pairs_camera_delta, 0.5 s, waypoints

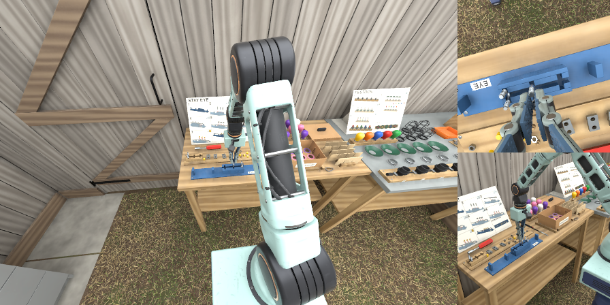R 26 38 817, 0 68 73, -100 7 -7, 6. Base. Camera 725, 0 -69 -73

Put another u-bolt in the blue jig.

position x=+0 y=+15 z=+16 rotation rx=-0.5 ry=+0.3 rz=+0.4 grip=-6 | base forward=+0 left=+0 turn_left=+0.0
